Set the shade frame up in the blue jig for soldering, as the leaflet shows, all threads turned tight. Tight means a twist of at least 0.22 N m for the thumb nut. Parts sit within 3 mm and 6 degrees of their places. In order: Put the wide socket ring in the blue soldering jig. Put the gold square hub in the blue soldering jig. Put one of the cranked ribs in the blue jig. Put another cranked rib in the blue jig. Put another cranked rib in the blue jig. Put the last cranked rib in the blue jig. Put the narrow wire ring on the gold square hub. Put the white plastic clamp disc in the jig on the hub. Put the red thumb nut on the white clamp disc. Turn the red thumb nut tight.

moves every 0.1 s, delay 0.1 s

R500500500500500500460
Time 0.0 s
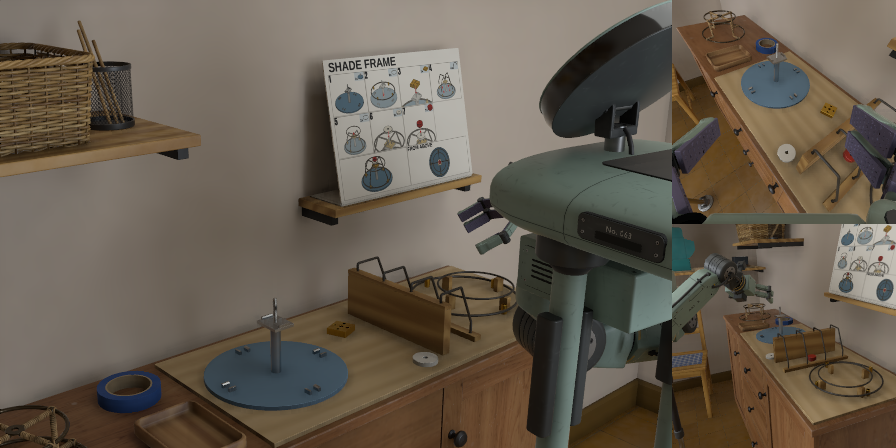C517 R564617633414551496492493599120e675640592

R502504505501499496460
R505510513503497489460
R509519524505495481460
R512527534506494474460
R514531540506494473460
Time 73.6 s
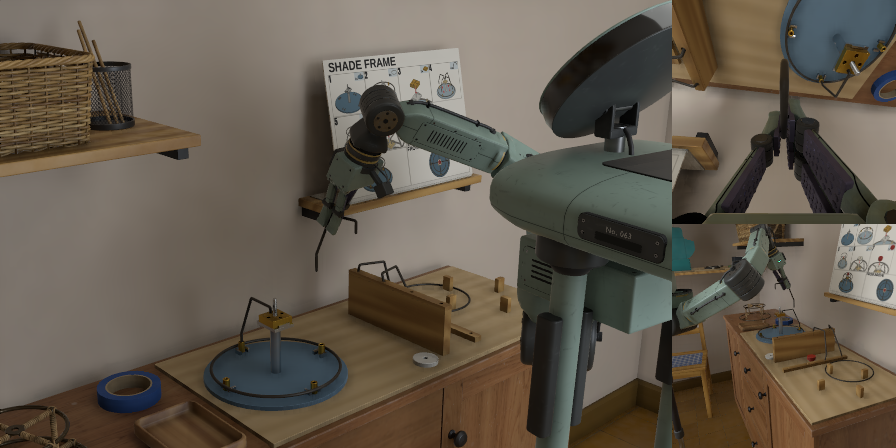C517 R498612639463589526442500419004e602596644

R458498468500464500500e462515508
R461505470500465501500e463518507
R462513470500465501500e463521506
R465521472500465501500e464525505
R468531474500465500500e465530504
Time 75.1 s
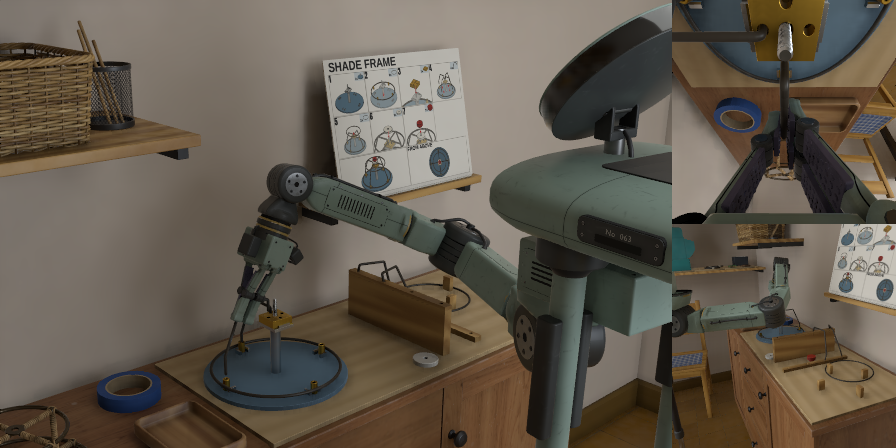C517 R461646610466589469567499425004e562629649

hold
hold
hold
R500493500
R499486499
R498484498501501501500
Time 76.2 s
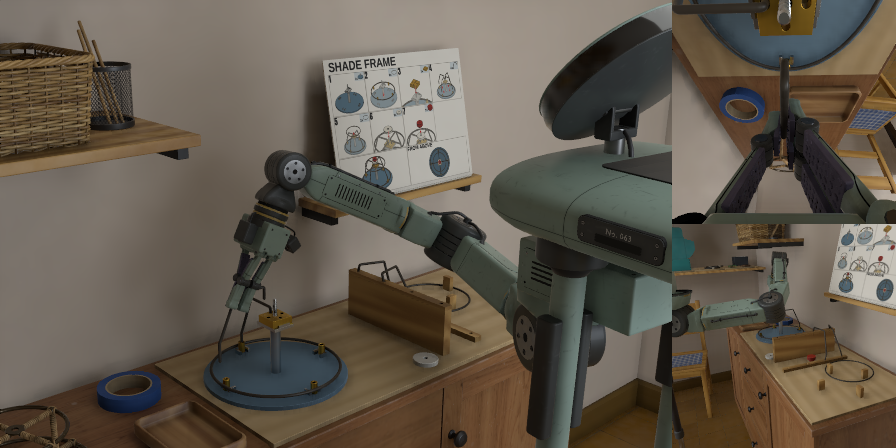C517 R459639608464589471564501424004e559625648

R500500500
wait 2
R501501500
R501502499
R500504499
R500505500
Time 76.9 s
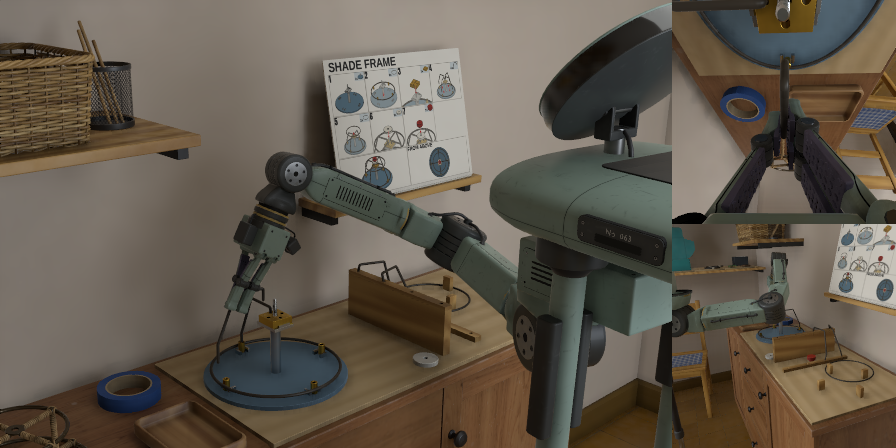C517 R459640608463588471564502423004e560626648

R500505500
R500505500
R500505500
R500505500
R500505500e503498501
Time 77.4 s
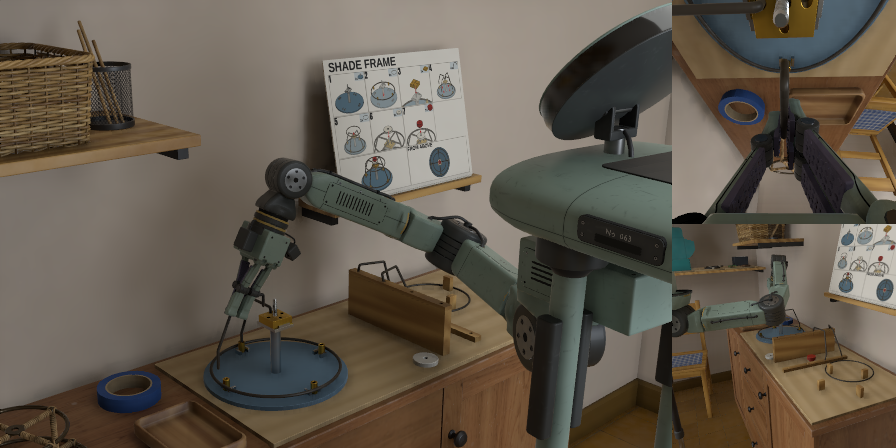C517 R459643608463588471564502423004e560628648

R500505500e503498501
R500505500e499502500
R500506500
hold
hold
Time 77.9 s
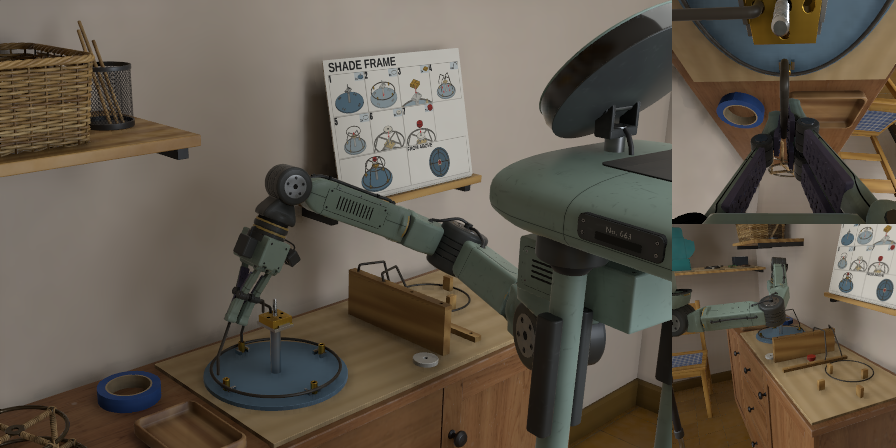C517 R459646608463588471564502423004e561629648

hold
R503500502500499499500
R506500504500498499500
R507500505500497499500
R505501503
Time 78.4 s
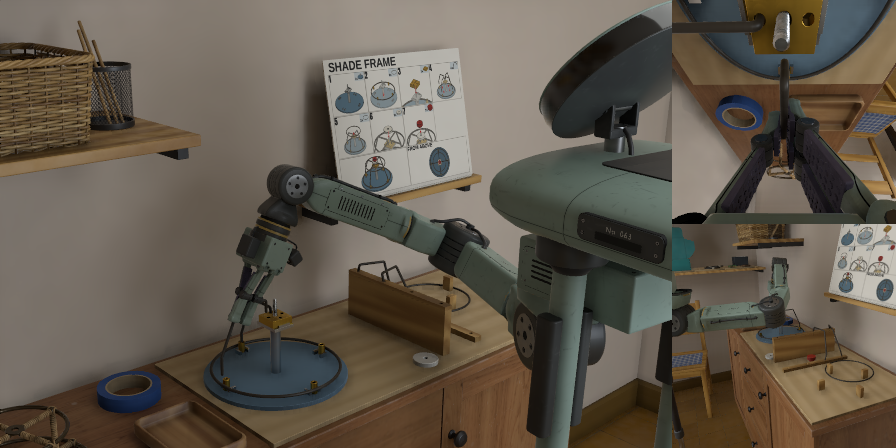C517 R461646609464589471566501424004e562629649

R502501502500499499500
R501500500
hold
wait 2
R500501499500499500500
R499502499
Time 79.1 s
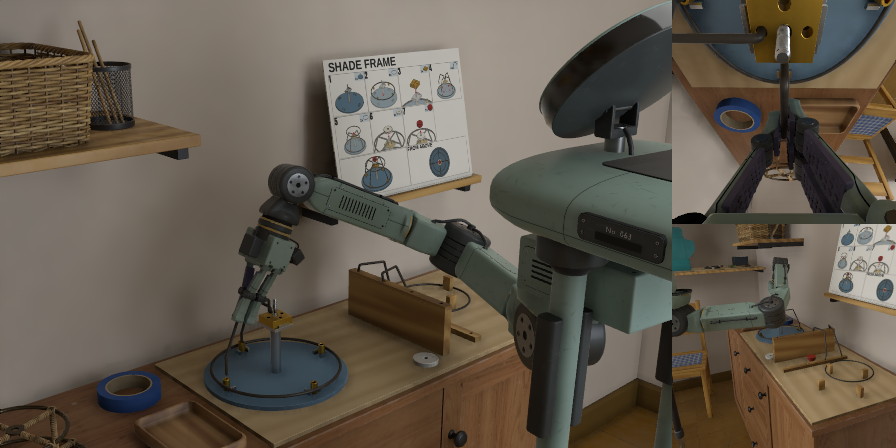C517 R462646609466589470567501426004e562629649

R499504499
R500505500
R501505500
R500505500
R500505500
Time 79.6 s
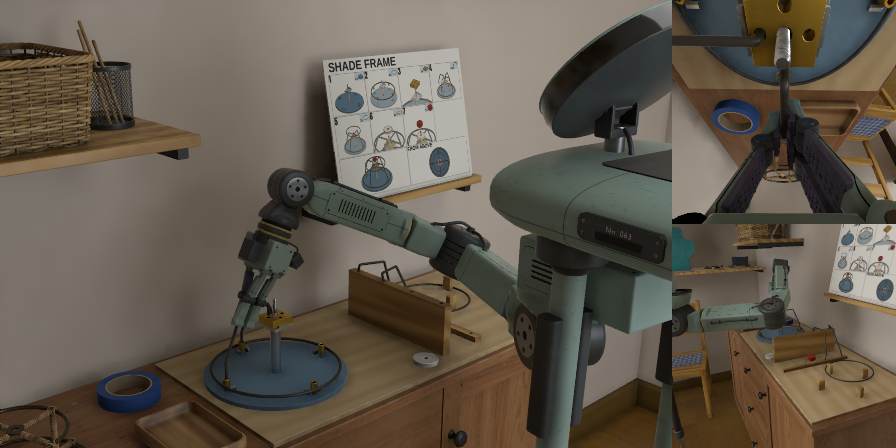C517 R462648609466589470567501426004e562631649

R500505500
R500505500
R500505500
R500505500
R500505499
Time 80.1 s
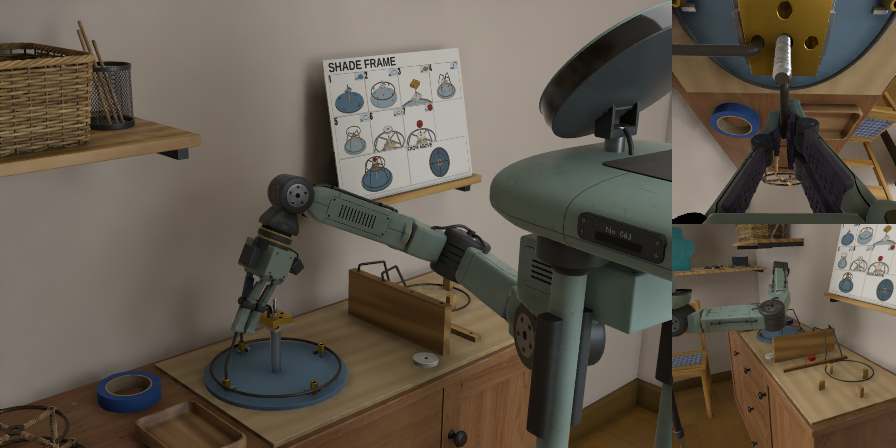C517 R462651609466589470567501426004e562633649

R500503499
hold
hold
R500501500500500500516
hold
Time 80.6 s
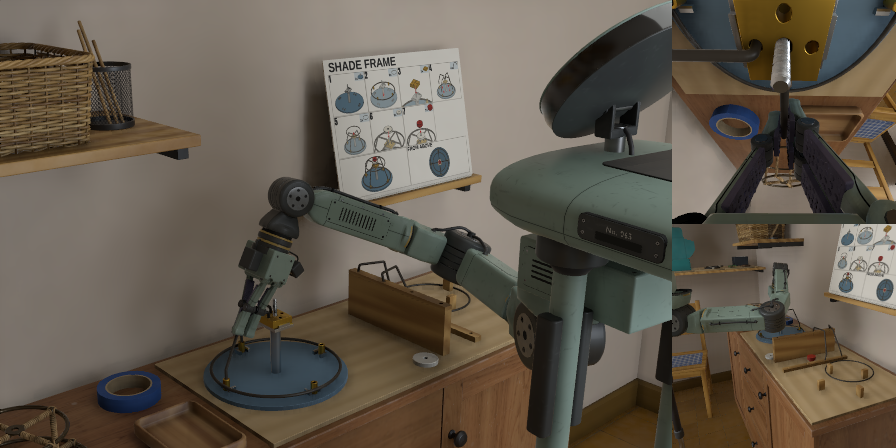C517 R462652609466589470567501426004e563633649

hold
hold
R500500500
hold
R500494500
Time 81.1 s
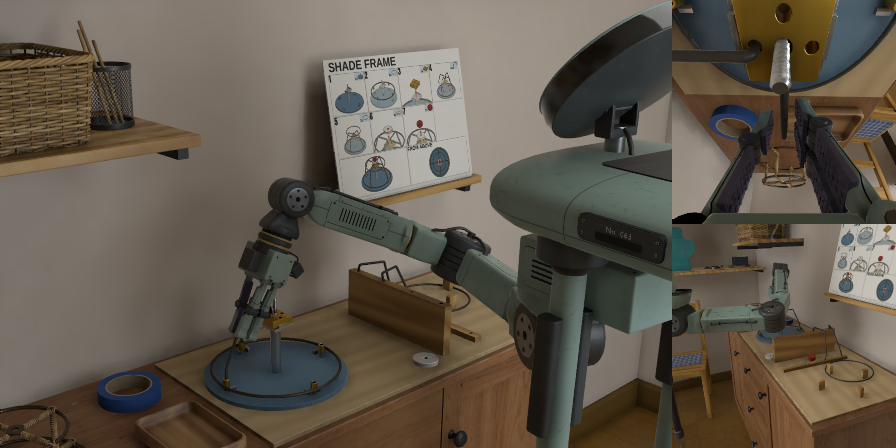C517 R462652609466589470567501426022e563633649

R500482500e498487499
R507473504501498500500e502482500
R517470511502496500500e510482502
R528473520503495500500
R537477529504494500500
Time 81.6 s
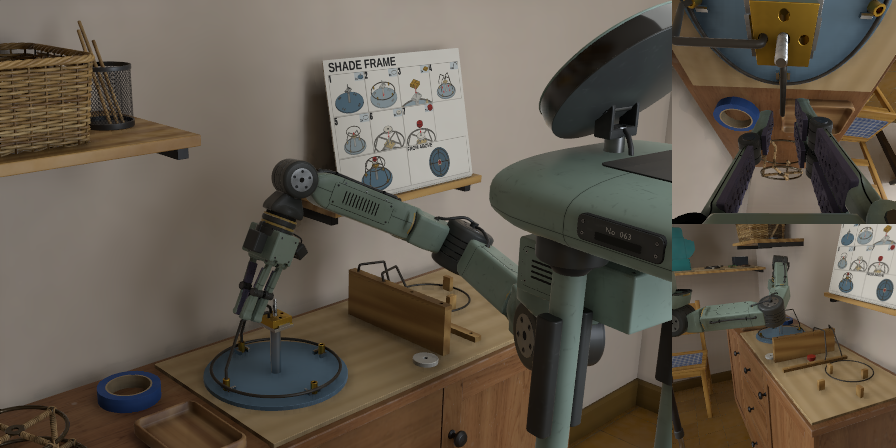C517 R465642611467590471569502428022e564627649

R542484534504493500503e532496506
R543490538504494500503e537501506
R543497542504495500500e538505505
R541503543503495499500e541496502
R541507545502496499500e541495500
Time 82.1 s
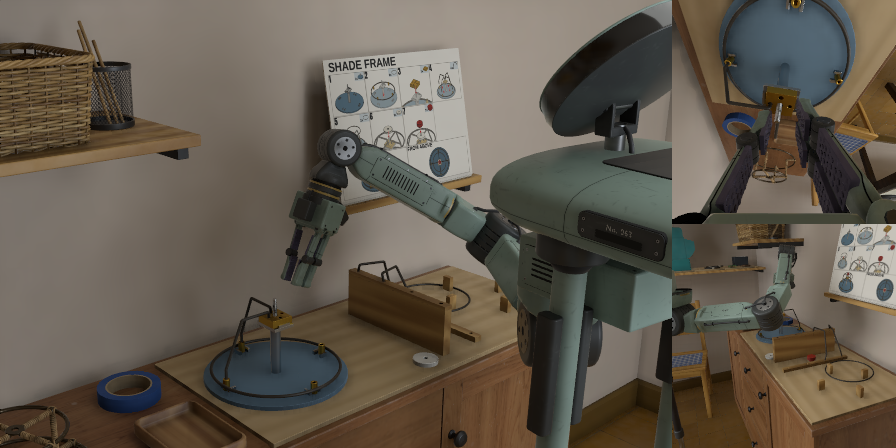C517 R487634630469591474577508436025e582626653

R539507544502496499500e541491497
R539507545503496499500e537491496
R539507544503497499500e533494495
R537508545502497500500e530493494
R537508547502497500500e526497494
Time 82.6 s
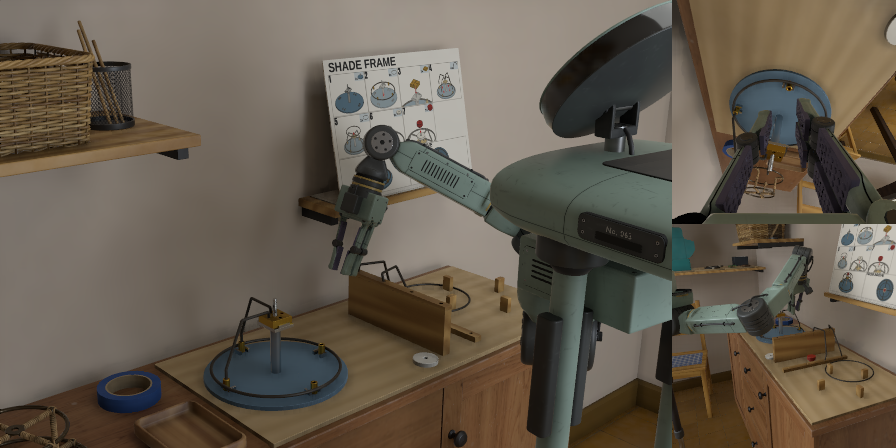C517 R508638654471593476581510443025e604623652

R535508545502498500500e521493494
R535508547502498499500e517490494
R531507543e508494497
R526507537501499499500e503500499
R520506530e500500500
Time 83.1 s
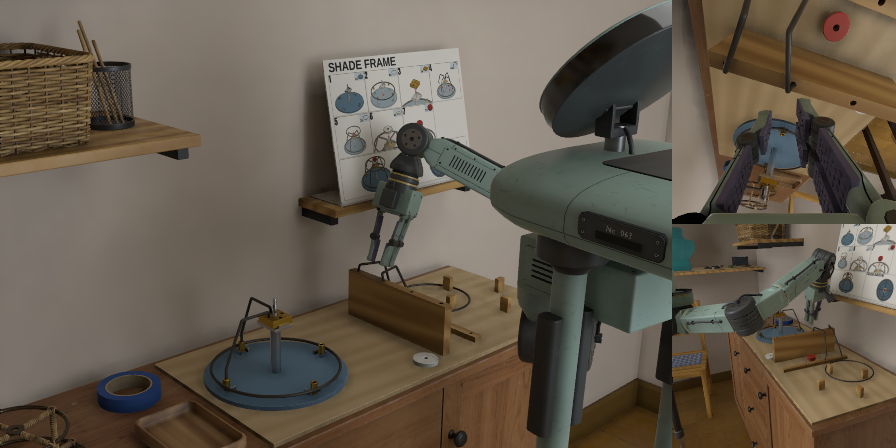C517 R527642680472593476584511446025e614620649

R513504521502500500500e500496500
R507502512502500500500e501492499
R504500506e502490498
Re501492499
hold
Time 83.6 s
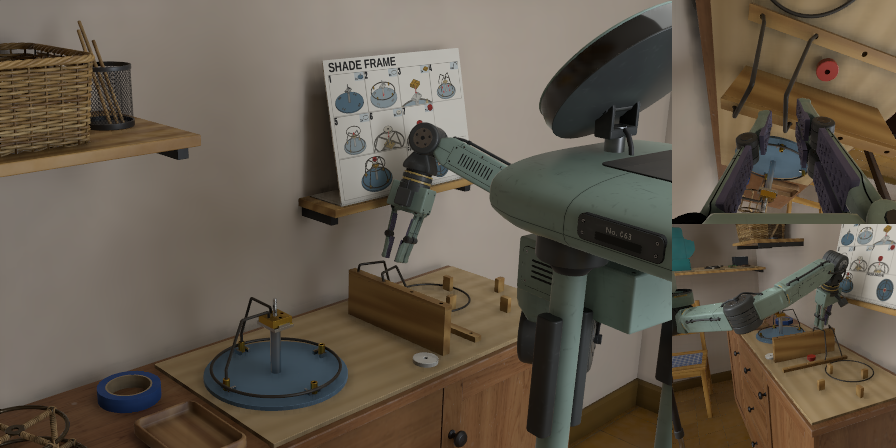C517 R534644690473594478584512447025e615618648

hold
R500501500500500500500
hold
R499503499
R498508496501501501500
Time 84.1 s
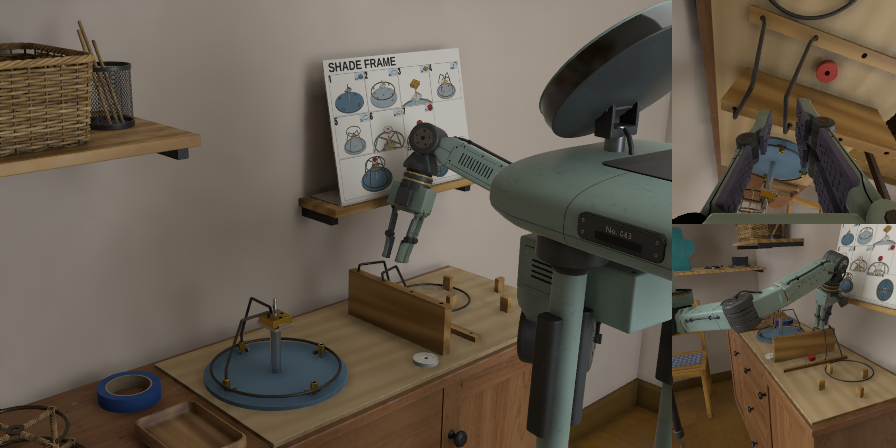C517 R534644690473594478584512447025e615617648

R497512494
R496513495501501501500
R496513496
R497511497
R498507498
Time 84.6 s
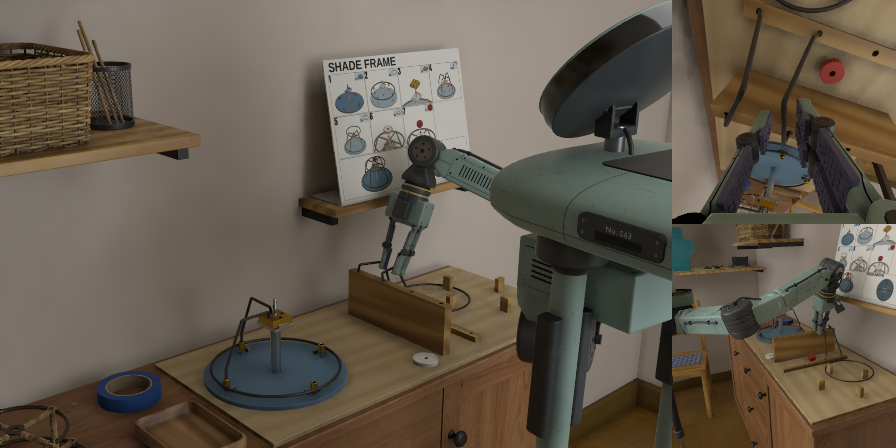C517 R532651688471594479583514446025e618621648

hold
hold
R500500500500500500475
hold
hold
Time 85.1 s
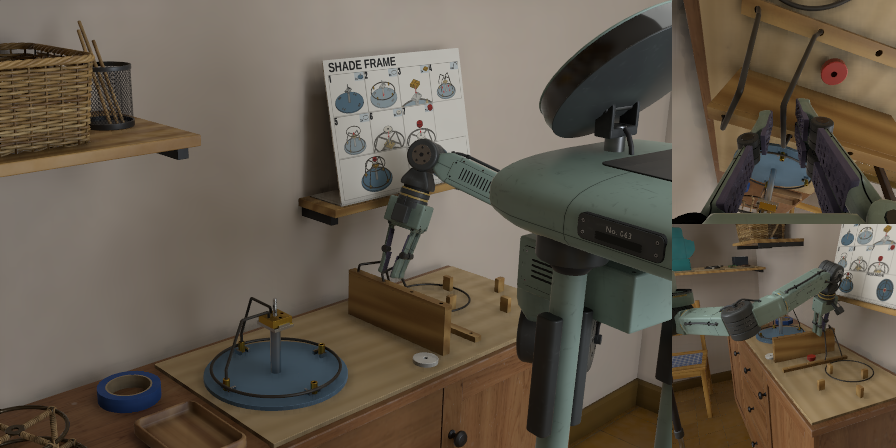C517 R532652687471594480583514446020e618622648

hold
hold
hold
hold
hold
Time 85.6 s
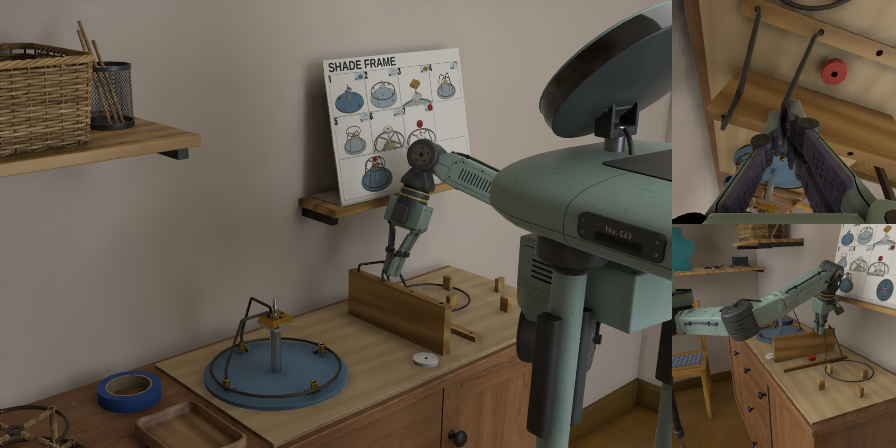C517 R532652687471593480583514446004e618622648

hold
hold
R501499500502502502500e508499497
R502499499503504503500
R503499498504506504500
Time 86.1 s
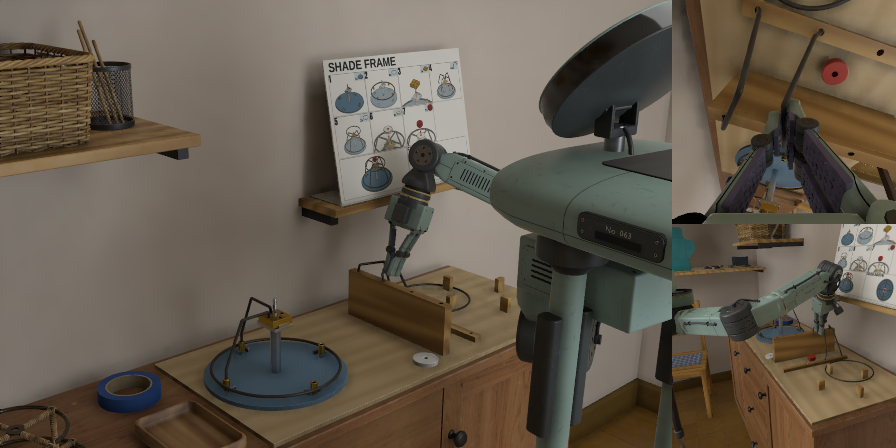C517 R532652687469593482582516445004e619622648

R503499497505506505500
R504499497505506505500
R504499498505507504500
R503499497504506504500e516501492
R503499497504506504500
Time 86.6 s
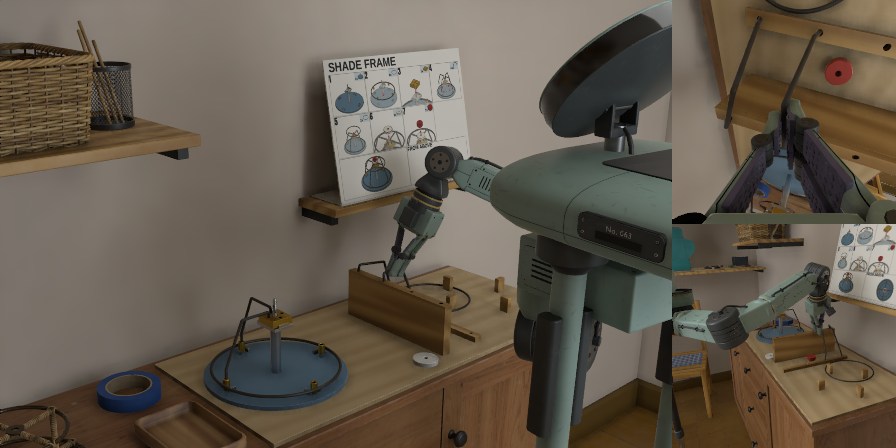C517 R534652686460591495572529437004e630625644

R503499497505506504500
R503499497505506504500
R503499498504505504500
R503500498503504503500
hold
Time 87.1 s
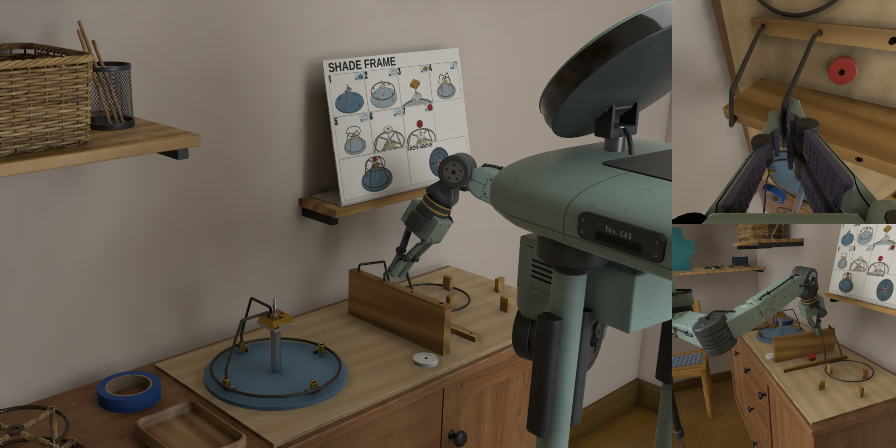C517 R535651685453588508562540433004e638627639

R501500499
hold
hold
R500491499
R500481498500501500500e498487500
R498473492500505500500e499479498
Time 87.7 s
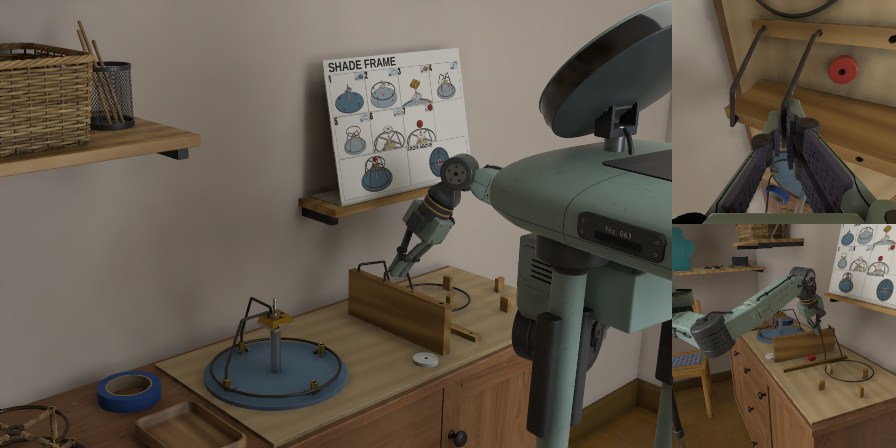C517 R535650684452587509561541432004e639627638

R496469486500509500500e500475496
R493464479500513500500e499471495
R490459475500516500500e497464493
R486459469500518500500e493458492
R483464464500519500500e488459493
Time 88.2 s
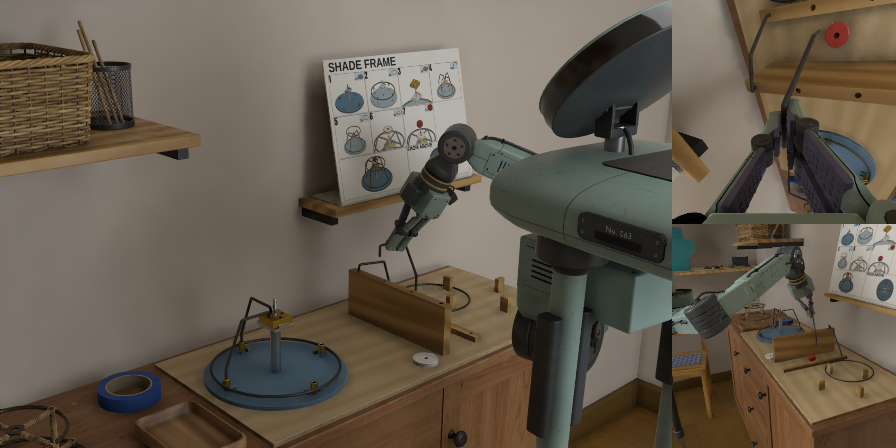C517 R532632676455587519547541422004e639612636

R478474460499519500500e480473502
R474482457499520500500e470484511
R470493458500519500500e462490516
R469501457500518500500e457488515
R468506457500519500500e450488515
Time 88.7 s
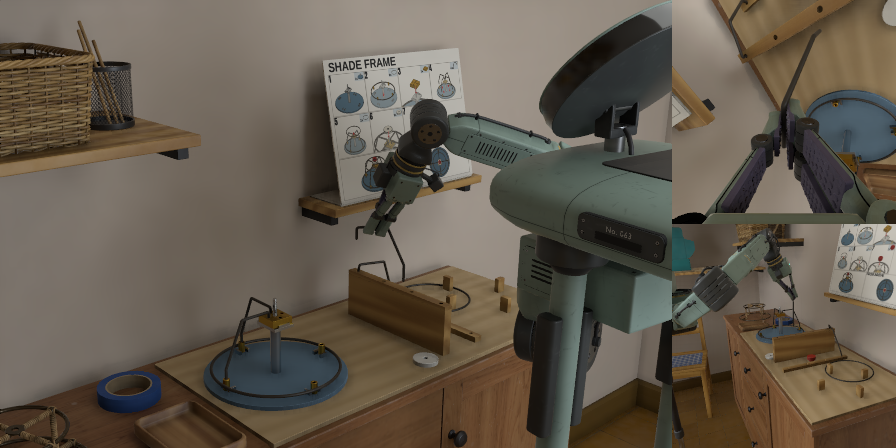C517 R520619654465587534516541410004e626598638

R468509458500520500500e443489513
R467512458499522501500e437484506
R467513460499525501500e433484501
R468514460500528500500e426484495
R468516460500530500500
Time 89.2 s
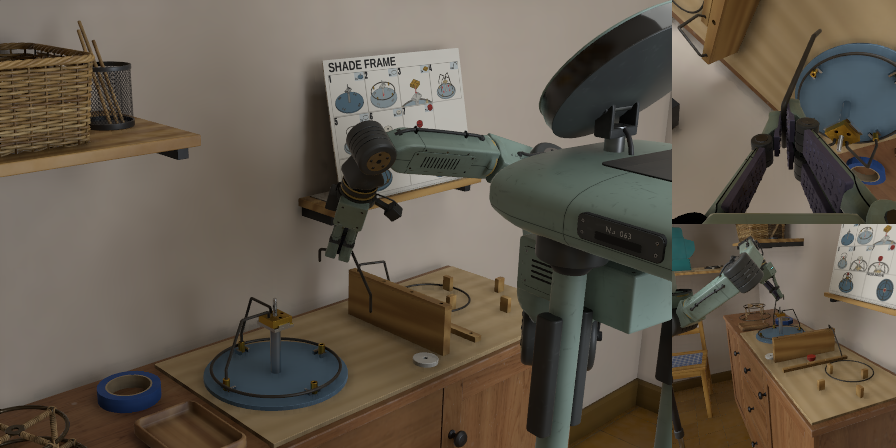C517 R503625631481587545479541411004e594590642

R468517461500531501500e426490481
R470518465500530501500e429503482
R476523476500523500500e448509487
R482526486500515501500
R490522495499507501500
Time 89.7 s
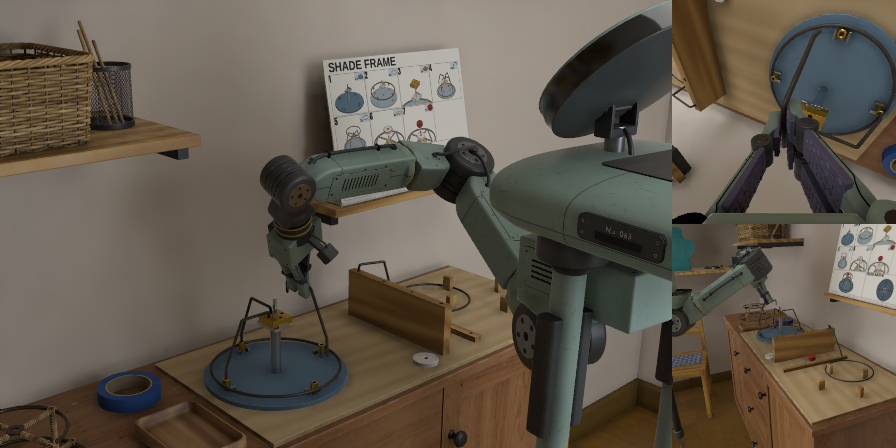C517 R487635612507587549437542435004e557587633

R496516500499502501500
R498509502
R499504501
hold
hold
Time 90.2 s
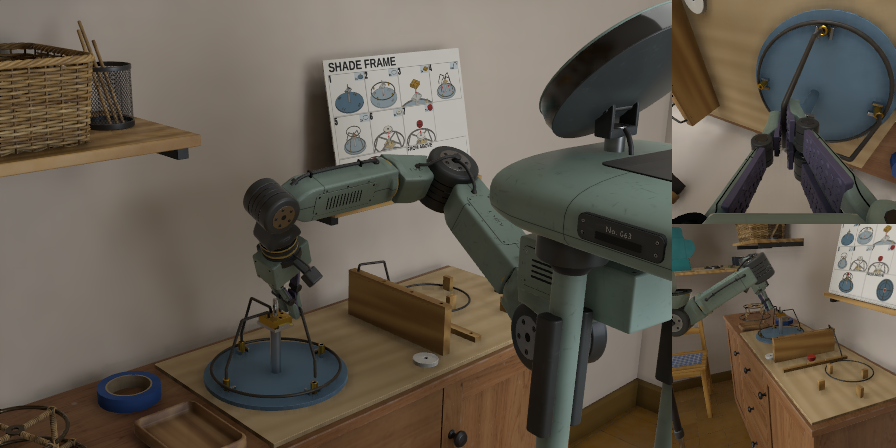C517 R484642611509587548432541439004e552590633

hold
R500500501
R500501502499500501500
R500503502
R500505501
R500505500
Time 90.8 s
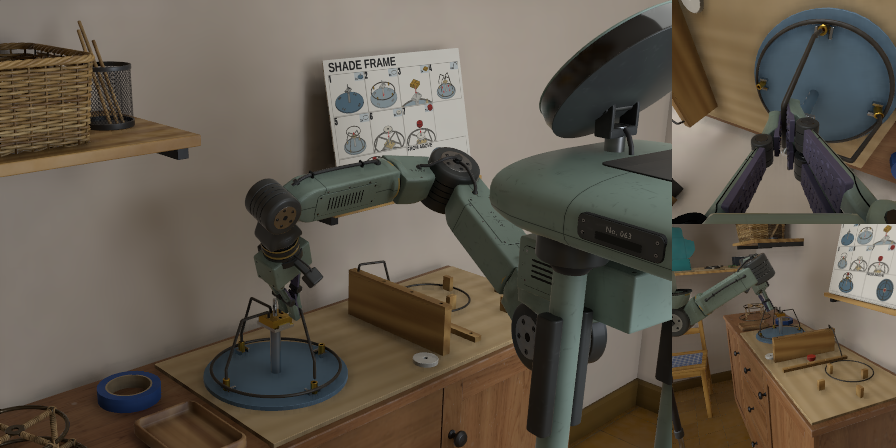C517 R484643612509588547432540438004e553591634

R500505500
R500505500
R500506500
R500505500
R500505500
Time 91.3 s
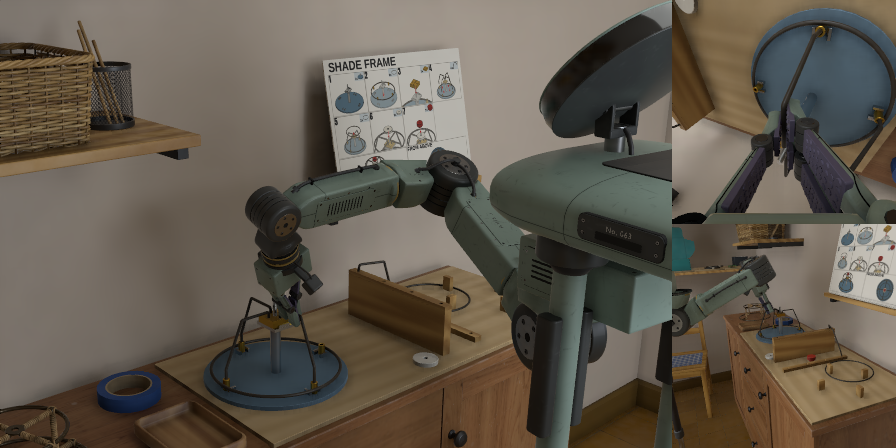C517 R484646612508588547432540438004e553593635

R500505500
R500505500
R501504500
hold
R500500500
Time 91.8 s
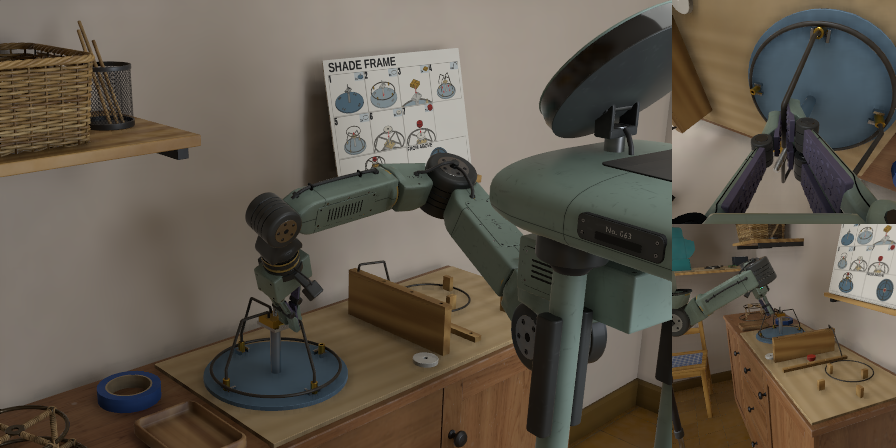C517 R484649612508588547432539438004e552594635

hold
hold
R500500500500500500516
hold
hold
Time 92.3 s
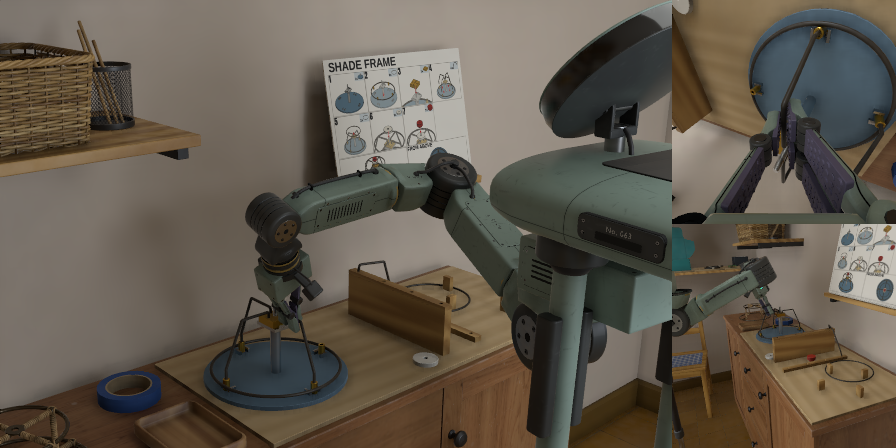C517 R484649612508588547432540438009e552594635

hold
hold
hold
R500494497
R500484493500501501500e500490494
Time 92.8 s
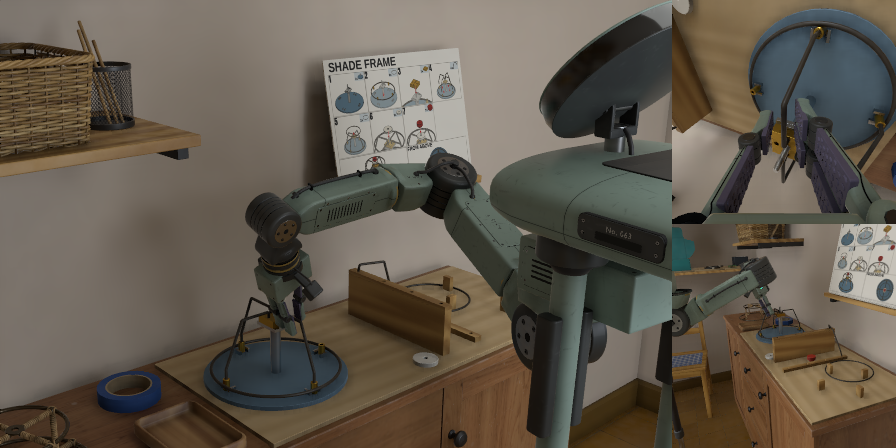C517 R484648612509588547432540438022e552594635

R504476498500506505500e509486496
R512473512500514511500e525486504
R520477528498521515500e541491512
R524486538496527518500
R525495544494530520503
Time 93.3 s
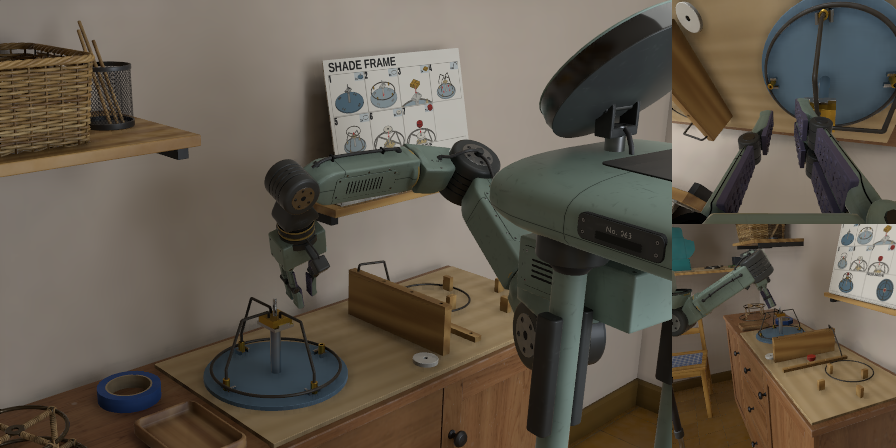C517 R490637618503590544413524457022e562588636

R525501545493529520500
R526504547494529521500e559517514
R526506548496529522500e560519510
R525507548498528522500e557521506
R526508550499528523500e557523502
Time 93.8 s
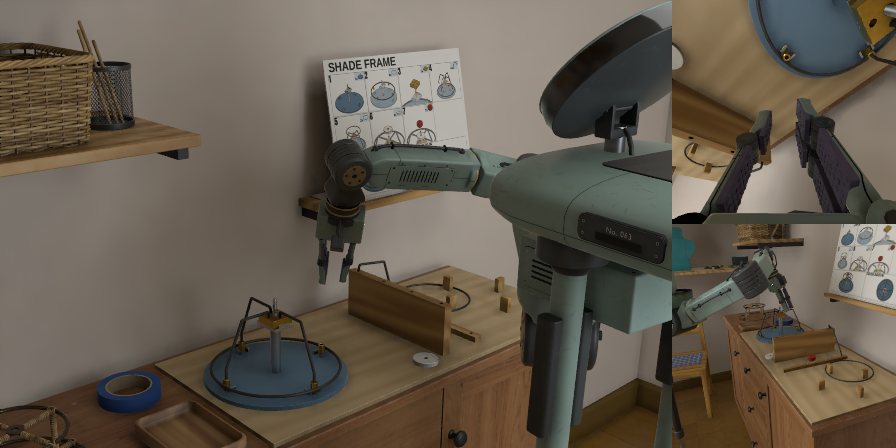C517 R503638644488593536402483510025e593596645

R525507549502527523500e552523498
R527508551505528523500e549525495
R526508550506527522500e544525493
R526508550506526522500e539527492
R524508547506524521500e533526492
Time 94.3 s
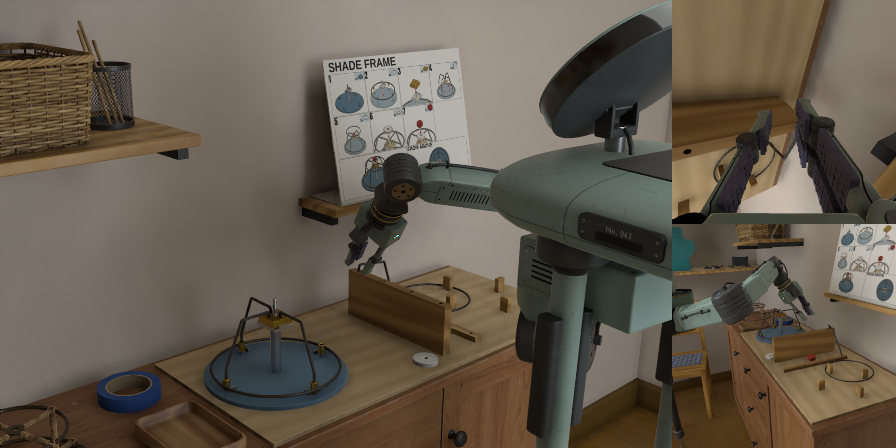C517 R517642671472581551435444552025e621609644

R520508539504519519500e525527493
R515507530503514515500e521524494
R511506522502509511500
R506504513502505507500
R503502506501503504500
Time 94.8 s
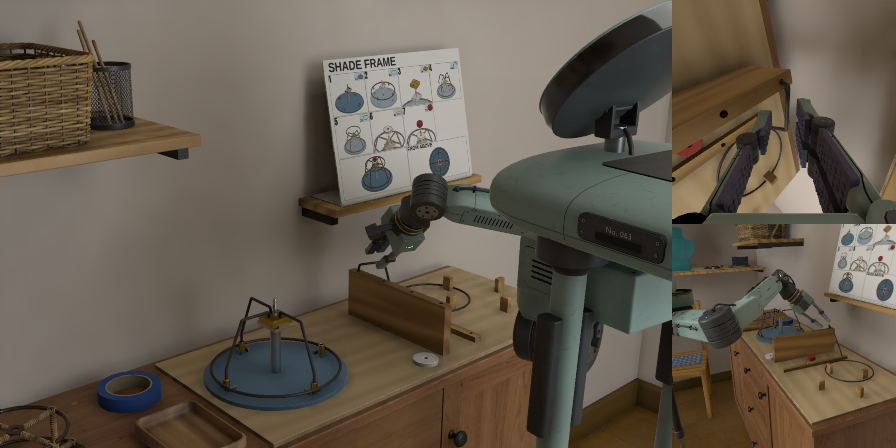C517 R526646689466569564470428562025e634623641

hold
R500500501
hold
hold
hold
R497504504
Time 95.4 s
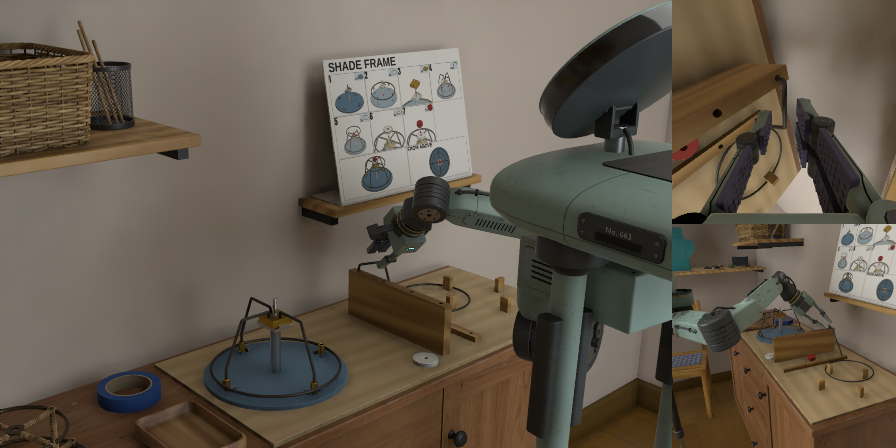C517 R526646690466568565473427562025e635625641

R494508508500499500500
R493511509
R495510509
R496508508e497502502
R497506506
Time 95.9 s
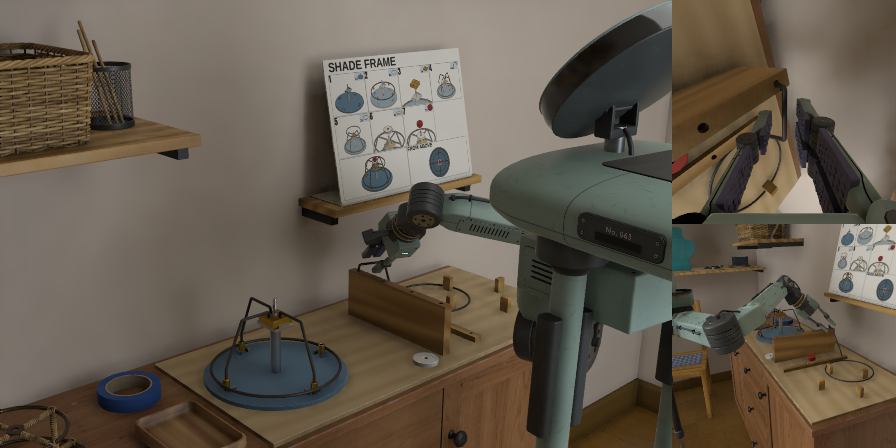C517 R524650694465568565472427562025e633627642

R498503503
hold
R500500500
R500500500500500500475
hold
hold
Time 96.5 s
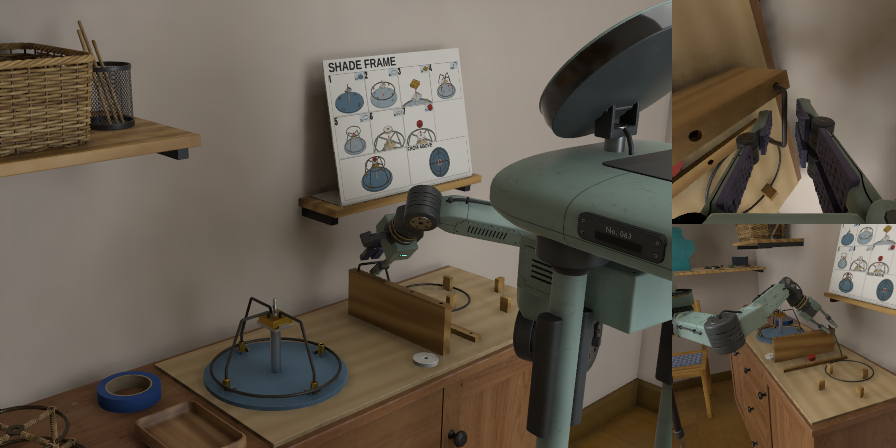C517 R523652695465568565472427562023e632628643

hold
hold
hold
hold
hold
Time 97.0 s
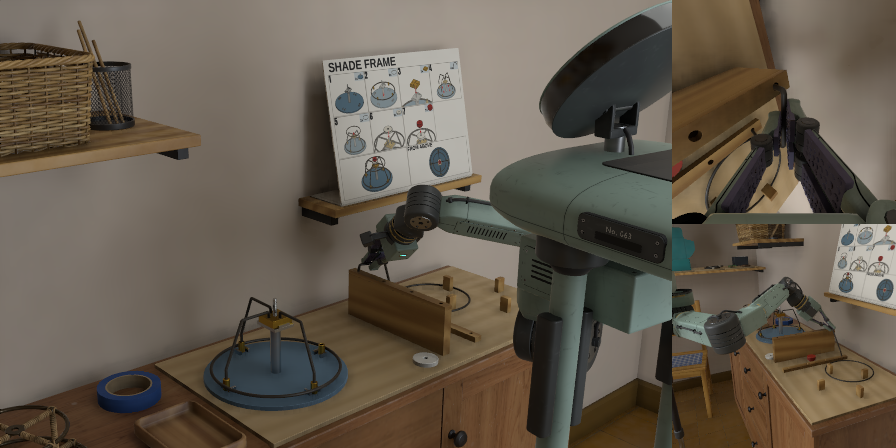C517 R523652695465568565472427562004e632628643

hold
hold
hold
hold
R500500501498498498500
R499499503496495497500
